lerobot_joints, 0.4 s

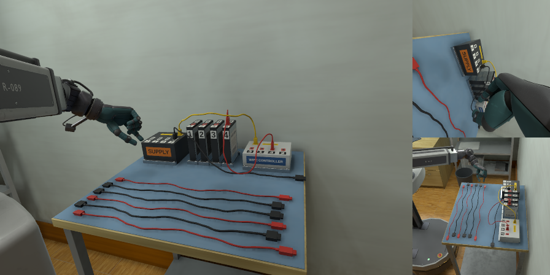R joints -30 81 39 -54 -70 32, 602 140 160, 0 -65 -76, 100 -1 1, 5, tips 15 30 122, 15 65 123, 6 36 87, -8 31 79, -18 32 71. Torso joints 700. Base. Camera 1 -329 386, 88 35 -31, 34 -94 -9
{"j1.pos": -30.5, "j2.pos": 81.2, "j3.pos": 38.7, "j4.pos": -53.9, "j5.pos": -70.2, "j6.pos": 31.6, "grip.pos": 5, "thumb_x.pos": 14.9, "thumb_y.pos": 30.2, "thumb_z.pos": 121.8, "index_x.pos": 15.4, "index_y.pos": 64.5, "index_z.pos": 122.5, "middle_x.pos": 6.5, "middle_y.pos": 36.0, "middle_z.pos": 87.2, "ring_x.pos": -8.4, "ring_y.pos": 31.3, "ring_z.pos": 78.6, "little_x.pos": -18.2, "little_y.pos": 32.1, "little_z.pos": 70.7, "t1.pos": 700.2, "forward.pos": 0.0, "left.pos": 0.0, "turn_left.pos": 0.0}

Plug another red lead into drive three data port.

{"j1.pos": -39.0, "j2.pos": 75.1, "j3.pos": 110.9, "j4.pos": -59.4, "j5.pos": -77.3, "j6.pos": 38.5, "grip.pos": 5, "thumb_x.pos": 14.8, "thumb_y.pos": 30.7, "thumb_z.pos": 122.5, "index_x.pos": 15.3, "index_y.pos": 65.2, "index_z.pos": 122.9, "middle_x.pos": 6.0, "middle_y.pos": 36.2, "middle_z.pos": 87.0, "ring_x.pos": -8.4, "ring_y.pos": 31.3, "ring_z.pos": 77.7, "little_x.pos": -17.9, "little_y.pos": 32.3, "little_z.pos": 71.2, "t1.pos": 700.2, "forward.pos": 0.2, "left.pos": 0.0, "turn_left.pos": 0.0}
